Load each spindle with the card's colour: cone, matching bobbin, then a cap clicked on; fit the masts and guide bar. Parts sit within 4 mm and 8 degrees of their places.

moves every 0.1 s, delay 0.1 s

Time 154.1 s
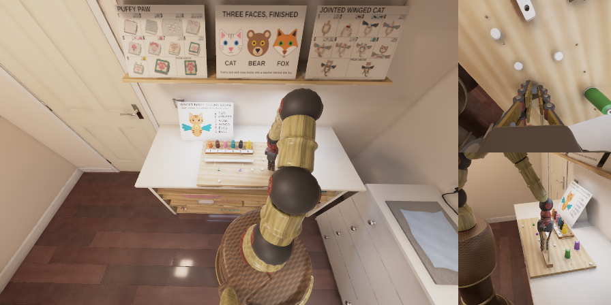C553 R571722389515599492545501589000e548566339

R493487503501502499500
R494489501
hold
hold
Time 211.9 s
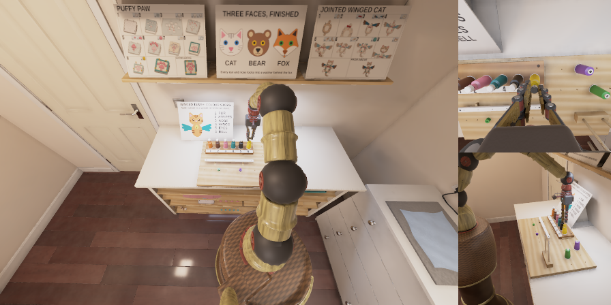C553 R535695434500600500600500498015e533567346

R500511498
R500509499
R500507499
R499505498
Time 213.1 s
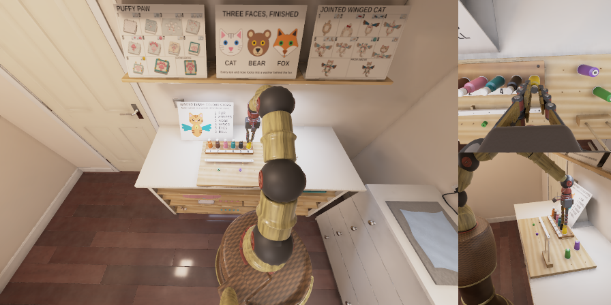C553 R535700434501600500600499498015e533570348

hold
hold
hold
hold
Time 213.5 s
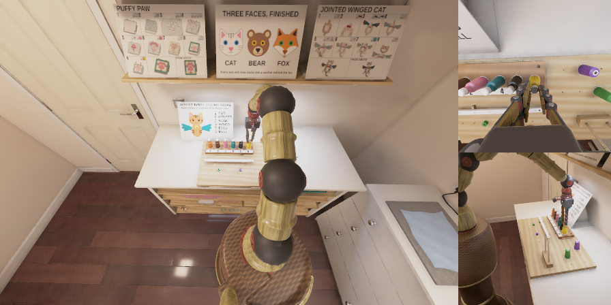C553 R535700434500600500600500498022e533570347

hold
R500494498
R500486498
R505477493
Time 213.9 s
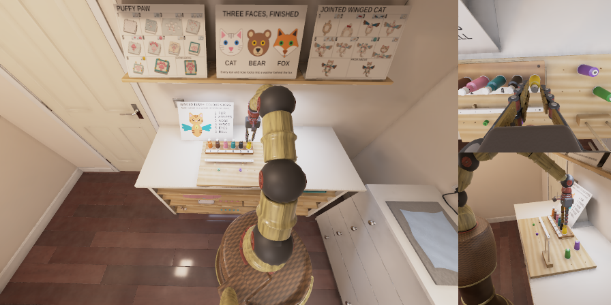C553 R535698434500600500600500498026e533570347

R514473484
R524472475
R531474469
R534476466
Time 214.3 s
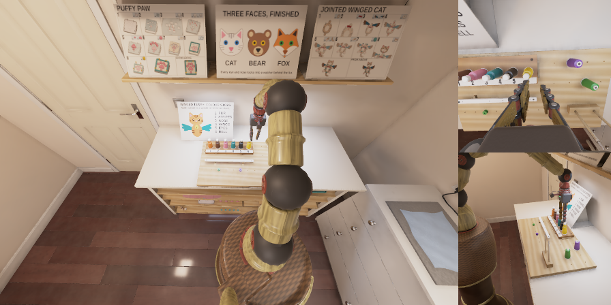C553 R542688426500600500600500498026e536562340

R534478465
R534478465
R535478464
R535477464
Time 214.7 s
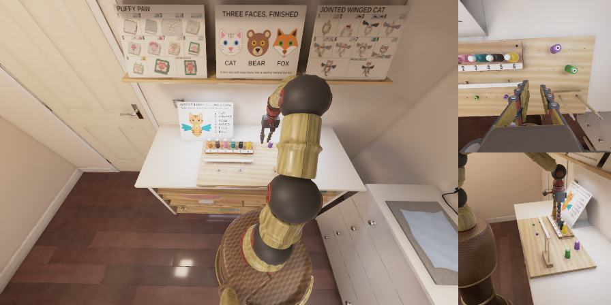C553 R557678412499600501600501498026e541552327

R535477464
R535477465
R535478465
R532489468
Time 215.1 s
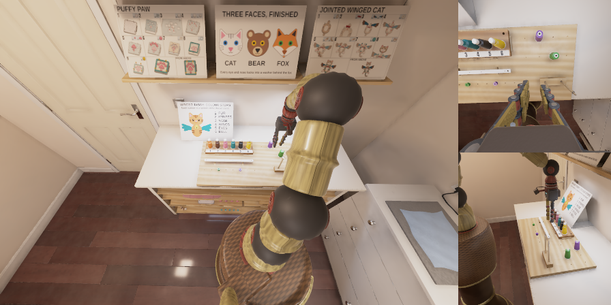C553 R572669397499600501600501498026e545545314

R527508472
R519529481
R508544491
R501549497
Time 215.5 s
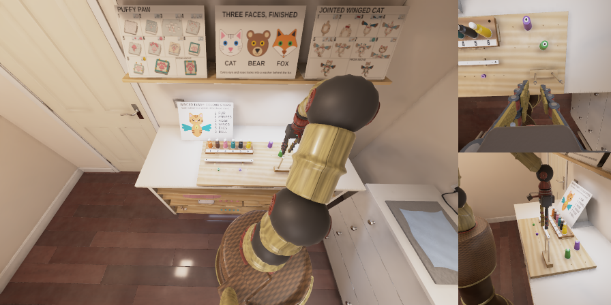C553 R582676388499600500600501498026e549544310

R499546499
R499537498
R499528497
R500519498
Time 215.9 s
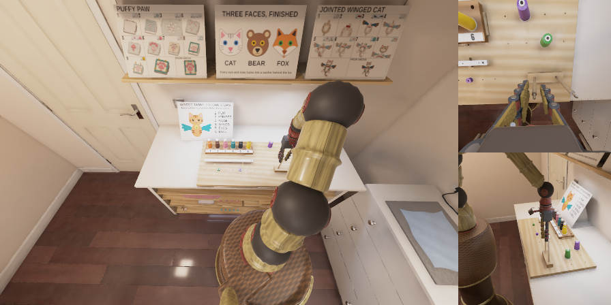C553 R582696387500600499600500498026e553552320

R500512498
R500506499
R499503499
hold
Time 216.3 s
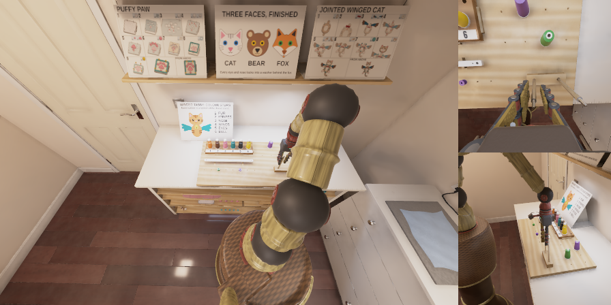C553 R582700387500600500600500498026e554554322

hold
hold
R500503498
R500508497
R500509497
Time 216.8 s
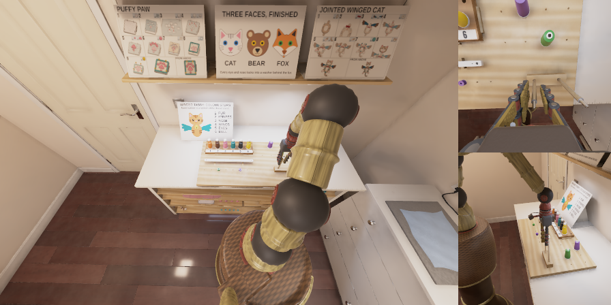C553 R582701387500600500600500498026e554555323

R500506498
R499503498
hold
hold
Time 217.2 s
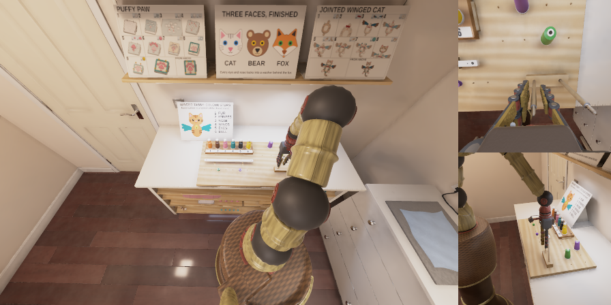C553 R582705387500600500600500498026e555557324

R500498499500500500474
hold
hold
hold
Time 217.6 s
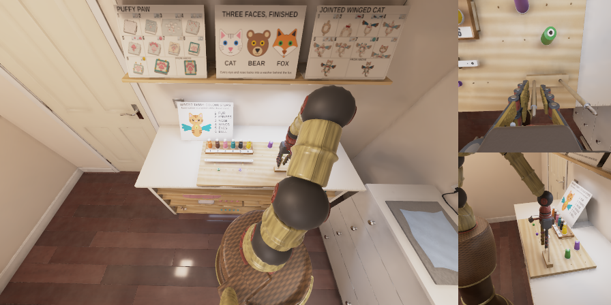C553 R582705387500600499600500498026e555557324

hold
hold
hold
hold
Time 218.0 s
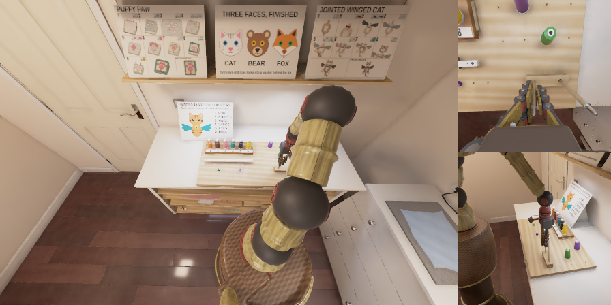C553 R582705387500600500600500498007e555557324

hold
hold
R499497498
R499490498
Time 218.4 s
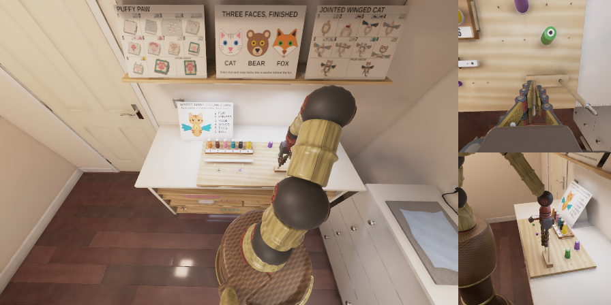C553 R582705387500600500600500498006e555557324

R499481499
R497473502
R493470507
R483479521
